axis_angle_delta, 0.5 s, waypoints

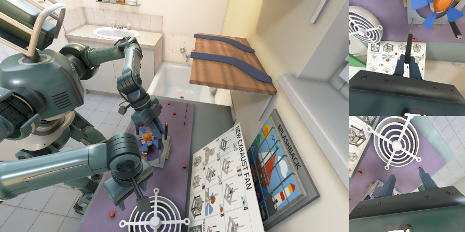R 510 -344 182, -1 0 -100, -58 -82 0, 63. L 542 -126 219, 51 -13 -85, 25 97 0, 13. Base. Camera 622 -532 675, -6 75 -66, 99 15 7

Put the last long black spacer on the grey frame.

right position: 0.0 0.0 0.0
left position: 0.0 0.0 -3.4; gripper: 0.0
base: 0.0 0.0 0.0
